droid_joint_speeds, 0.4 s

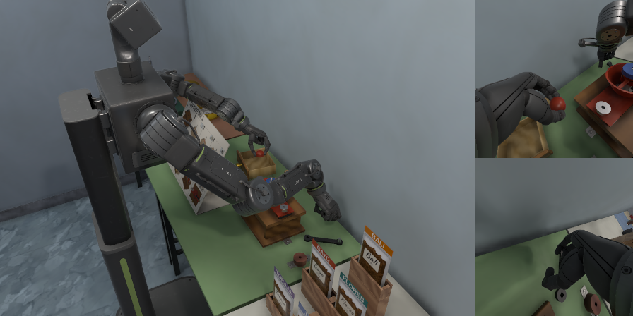R joints 38 18 -46 61 9 -80 92, 579 -225 53, -7 11 -99, 49 -86 -13, 17, tips 14 18 90, 14 61 92, 6 36 62, -8 34 56, -18 33 50. L joints 52 46 -80 114 35 -48 72, 474 68 191, -8 -38 -92, -97 23 0, 23, tips 13 -20 104, 20 -56 105, 6 -56 105, -9 -36 47, -18 -35 43. Torso joints 823. Base. Camera -102 -1067 1058, 32 76 -57, 91 -42 -5

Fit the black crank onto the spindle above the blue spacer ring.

[0.01, -0.02, -0.01, 0.01, -0.02, -0.03, 0.02, 0.78, 0.000, 0.000, 0.000, 0.000, 0.000, 0.000, 0.000, 0.000, 0.000, 0.000, 0.000, 0.000, 0.000, 0.000, 0.000, -0.01, 0.05, 0.00, 0.01, 0.02, 0.05, -0.02, 0.90, -0.004, -0.001, 0.000, 0.000, 0.000, 0.000, 0.000, 0.000, 0.000, 0.000, 0.000, 0.000, 0.000, 0.000, 0.000, 0.000, 0.000, -0.002, -0.002]
